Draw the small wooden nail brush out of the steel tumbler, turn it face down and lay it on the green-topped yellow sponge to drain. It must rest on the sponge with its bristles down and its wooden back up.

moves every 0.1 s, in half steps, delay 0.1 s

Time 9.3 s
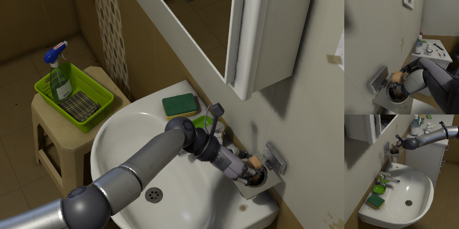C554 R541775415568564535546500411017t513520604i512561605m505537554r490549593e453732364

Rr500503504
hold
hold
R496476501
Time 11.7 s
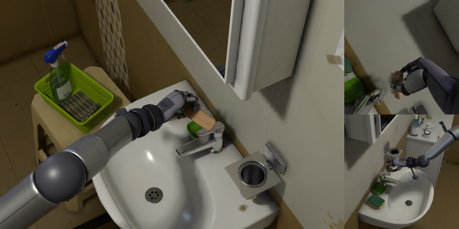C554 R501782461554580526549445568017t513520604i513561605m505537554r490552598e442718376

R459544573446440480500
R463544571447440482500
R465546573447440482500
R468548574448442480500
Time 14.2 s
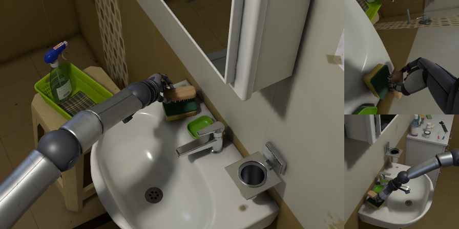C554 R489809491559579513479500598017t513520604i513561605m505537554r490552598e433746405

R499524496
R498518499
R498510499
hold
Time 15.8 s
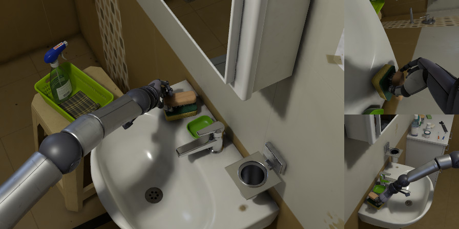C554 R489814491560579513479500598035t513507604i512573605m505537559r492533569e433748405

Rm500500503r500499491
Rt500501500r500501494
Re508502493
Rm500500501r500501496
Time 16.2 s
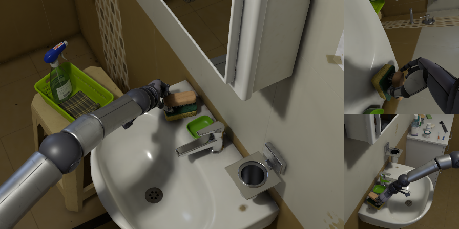C554 R489814491560579513478500598035t513507604i512572605m505537562r492534558e433748405

Re513504488
Re511504488
Re516508485
hold
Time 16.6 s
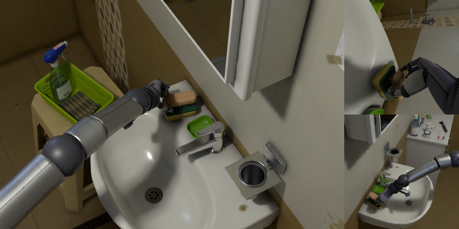C554 R489814491560579513479500598035t513507604i512572605m505537562r492534556e436749403

Re517512487
Re515512487
Re518516484
Re518518484
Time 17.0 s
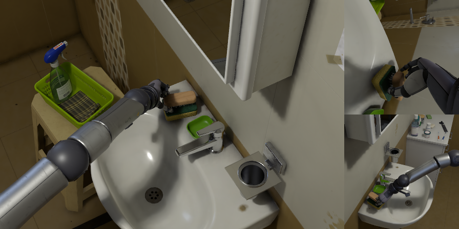C554 R489814491560579513479500598035t513507604i512572605m505537562r492534556e438751401

Re518520482
R498494499e516514483
R493478498e512492484
R486456496e509462483
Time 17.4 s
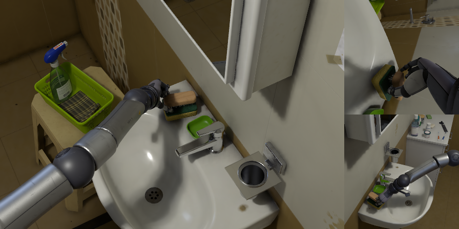C554 R489814490560579513479500598035t513507604i512572605m505537562r492534556e441753398

R473430493e503426482
R459416487e496400480
R444414481e482384480
R436422475e473386481
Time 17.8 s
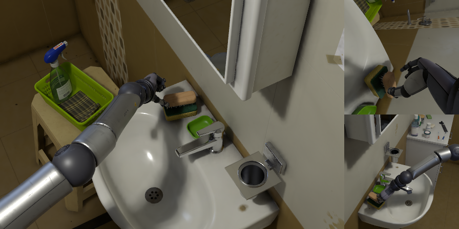C554 R485802489560579513478500598035t513507604i512572605m505537562r492534556e441738395

R445440476e472410483
R457456481e477436486
R476476488500500500500e487466491
R488488495
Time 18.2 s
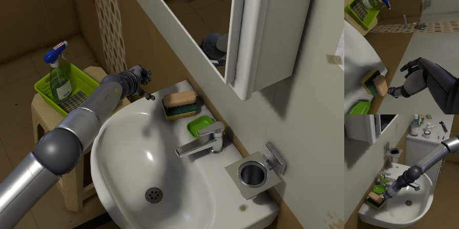C554 R476792486560579513479500598035t513507604i512572605m505537562r492534556e436725393

hold
hold
hold
hold
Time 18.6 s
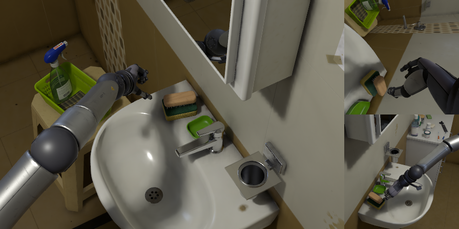C554 R475791485560579513478500598035t513507604i512572605m505537562r492534556e436725392

hold
hold
hold
hold
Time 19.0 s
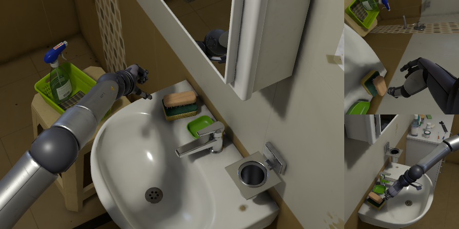C554 R475791485560579513478500598035t513507604i512572605m505537562r492534556e436725392

hold
hold
hold
hold
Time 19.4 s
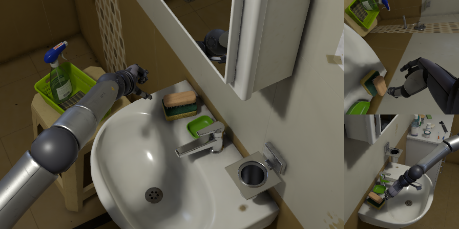C554 R475791485560579513478500598035t513507604i512572605m505537562r492534556e436725392

done
